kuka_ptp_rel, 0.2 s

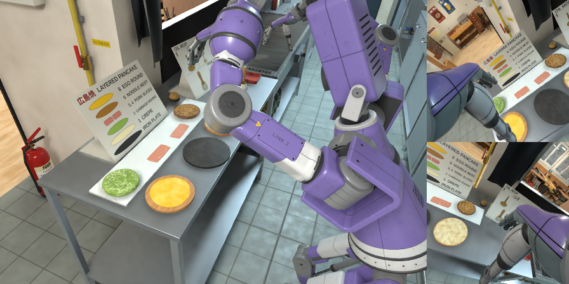R joints 31 111 21 93 104 -77 17, 451 -455 387, 0 1 -100, 99 -12 0, 96, tips 15 -12 123, 21 106 124, 4 106 125, -13 107 122. L joints 141 15 -59 82 72 -115 60, 502 19 468, 0 0 -100, -100 0 0, 96, tips 15 12 123, 21 -106 124, 4 -106 125, -13 -107 122. Torso joints 424. Base. Camera 99 772 824, 37 -71 -60, -88 -47 2

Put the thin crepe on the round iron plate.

R: PTP_REL {A1 6.97, A2 -8.49, A3 -9.95, A4 3.19, A5 -9.01, A6 1.55, A7 1.47}
L: PTP_REL {A1 -0.10, A2 -0.01, A3 -0.04, A4 0.01, A5 -0.03, A6 0.05, A7 0.01}
